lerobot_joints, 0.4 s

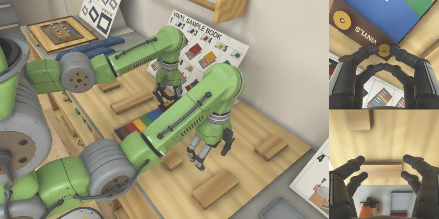R joints 4 -15 84 50 104 165 99, 493 -231 884, 0 0 -100, 100 2 0, 71, tips 18 -43 147, 18 43 147, -18 43 146, -18 -43 146. L joints -14 13 61 33 52 -137 12, 578 75 838, -1 0 -100, -59 81 1, 18, tips 18 17 146, 18 -17 146, -18 -5 142, -18 5 142. Torso joints 626. Base. Camera 120 -510 1447, 45 60 -66, 81 -59 2
{"right_j1.pos": 4.5, "right_j2.pos": -15.3, "right_j3.pos": 84.0, "right_j4.pos": 50.0, "right_j5.pos": 104.5, "right_j6.pos": 165.0, "right_j7.pos": 99.2, "right_grip.pos": 56, "right_thumb_x.pos": 18.4, "right_thumb_y.pos": -43.4, "right_thumb_z.pos": 146.8, "right_index_x.pos": 18.4, "right_index_y.pos": 43.2, "right_index_z.pos": 146.8, "right_middle_x.pos": -18.4, "right_middle_y.pos": 42.7, "right_middle_z.pos": 146.5, "right_ring_x.pos": -18.4, "right_ring_y.pos": -42.8, "right_ring_z.pos": 146.4, "left_j1.pos": -13.9, "left_j2.pos": 13.2, "left_j3.pos": 60.6, "left_j4.pos": 33.3, "left_j5.pos": 51.8, "left_j6.pos": -137.2, "left_j7.pos": 11.9, "left_grip.pos": 14, "left_thumb_x.pos": 18.0, "left_thumb_y.pos": 16.5, "left_thumb_z.pos": 146.0, "left_index_x.pos": 18.4, "left_index_y.pos": -17.2, "left_index_z.pos": 146.3, "left_middle_x.pos": -18.4, "left_middle_y.pos": -5.5, "left_middle_z.pos": 142.3, "left_ring_x.pos": -18.4, "left_ring_y.pos": 4.9, "left_ring_z.pos": 142.1, "t1.pos": 625.5, "forward.pos": 0.0, "left.pos": 0.0, "turn_left.pos": 0.0}

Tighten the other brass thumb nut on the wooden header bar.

{"right_j1.pos": 4.5, "right_j2.pos": -15.4, "right_j3.pos": 84.1, "right_j4.pos": 50.0, "right_j5.pos": 104.5, "right_j6.pos": 165.0, "right_j7.pos": 99.2, "right_grip.pos": 56, "right_thumb_x.pos": 18.4, "right_thumb_y.pos": -43.5, "right_thumb_z.pos": 146.9, "right_index_x.pos": 18.4, "right_index_y.pos": 43.7, "right_index_z.pos": 147.1, "right_middle_x.pos": -18.4, "right_middle_y.pos": 42.8, "right_middle_z.pos": 146.4, "right_ring_x.pos": -18.4, "right_ring_y.pos": -42.9, "right_ring_z.pos": 146.3, "left_j1.pos": -15.8, "left_j2.pos": 16.3, "left_j3.pos": 52.0, "left_j4.pos": 41.4, "left_j5.pos": 54.7, "left_j6.pos": -141.6, "left_j7.pos": -39.0, "left_grip.pos": 2, "left_thumb_x.pos": 18.0, "left_thumb_y.pos": -3.4, "left_thumb_z.pos": 136.9, "left_index_x.pos": 18.4, "left_index_y.pos": 12.9, "left_index_z.pos": 131.2, "left_middle_x.pos": -18.4, "left_middle_y.pos": 11.5, "left_middle_z.pos": 133.3, "left_ring_x.pos": -18.4, "left_ring_y.pos": -12.1, "left_ring_z.pos": 133.1, "t1.pos": 625.6, "forward.pos": 0.0, "left.pos": 0.0, "turn_left.pos": 0.0}
